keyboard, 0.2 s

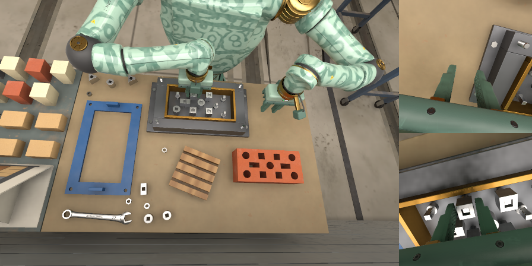R 41 625 367, 0 100 0, 100 0 -2, 31. L 312 582 297, 0 100 -1, -100 0 2, 31. Base. Camera 691, 10 94 32, 99 -10 0

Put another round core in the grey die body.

R> r1 z7
